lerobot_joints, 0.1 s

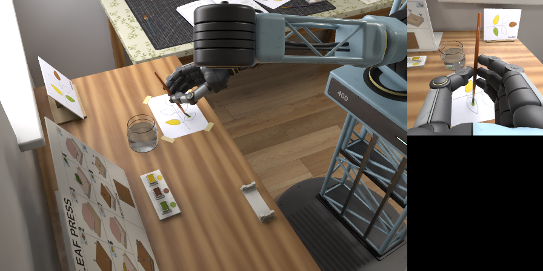R joints 7 73 -57 140 -28 -103 131, 484 -412 101, 86 -28 -43, -31 -95 0, 4, tips 0 -14 176, 30 13 178, 0 13 178, -30 13 177. Torso joints 523. Camera 925 460 910, -37 -60 -71, -85 52 1
{"j1.pos": 7.0, "j2.pos": 72.9, "j3.pos": -56.5, "j4.pos": 140.3, "j5.pos": -28.2, "j6.pos": -103.1, "j7.pos": 131.4, "grip.pos": 2, "thumb_x.pos": 0.0, "thumb_y.pos": -13.8, "thumb_z.pos": 175.6, "index_x.pos": 30.3, "index_y.pos": 13.4, "index_z.pos": 177.8, "middle_x.pos": 0.0, "middle_y.pos": 13.1, "middle_z.pos": 177.5, "ring_x.pos": -30.3, "ring_y.pos": 12.8, "ring_z.pos": 177.5, "t1.pos": 523.2}

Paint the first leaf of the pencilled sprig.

{"j1.pos": 6.9, "j2.pos": 72.8, "j3.pos": -56.6, "j4.pos": 140.3, "j5.pos": -28.2, "j6.pos": -103.1, "j7.pos": 131.4, "grip.pos": 0, "thumb_x.pos": 0.0, "thumb_y.pos": -4.2, "thumb_z.pos": 171.5, "index_x.pos": 30.3, "index_y.pos": 8.0, "index_z.pos": 175.9, "middle_x.pos": 0.0, "middle_y.pos": 6.9, "middle_z.pos": 174.8, "ring_x.pos": -30.3, "ring_y.pos": 8.0, "ring_z.pos": 175.4, "t1.pos": 523.2}
